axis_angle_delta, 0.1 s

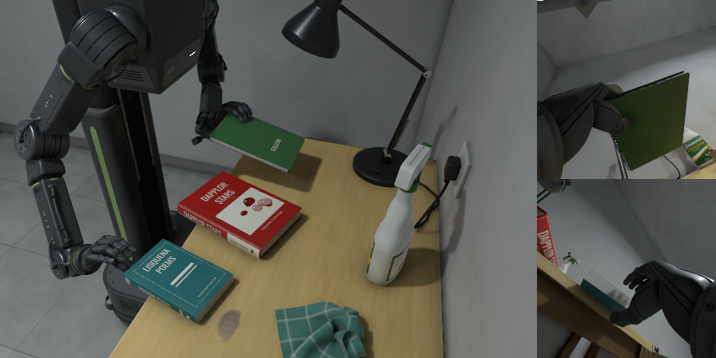R 200 -439 5, 98 -15 -9, 9 -2 100, 53, tips 12 6 105, 18 72 106, 3 72 105, -10 73 102, -23 74 92. L 283 -17 111, 86 -51 -1, -1 1 -100, 7, tips 14 -33 104, 17 -53 105, 4 -53 104, -10 -52 101, -23 -52 92. Camera 620 -877 629, -23 76 -60, 95 30 1

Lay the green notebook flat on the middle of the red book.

right position: 0.0 0.0 0.0; thumb: 0.0 0.0 0.0; index: 0.0 0.0 0.0; middle: 0.0 0.0 0.0; ring: 0.0 0.0 0.0; little: 0.0 0.0 0.0
left position: -0.3 -1.1 0.0; rotation: -0.15 -0.30 -0.94 1.9; gripper: 0.0; thumb: 0.4 -3.2 -2.0; index: -0.1 1.9 -0.7; middle: 0.0 0.8 -0.3; ring: 0.0 0.2 -0.1; little: 0.0 0.1 0.0
